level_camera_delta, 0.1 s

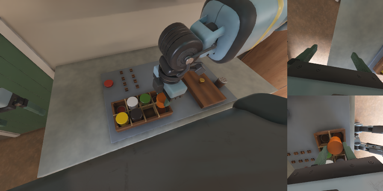R 75 337 200, 1 100 0, 39 0 -92, 48. L -421 339 122, 0 100 -1, 95 0 32, 110. Base. Head -19 58. Camera 459, 0 85 53, 100 0 0

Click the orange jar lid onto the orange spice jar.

R507507492500500500489 L499501500500500500500 B500500500
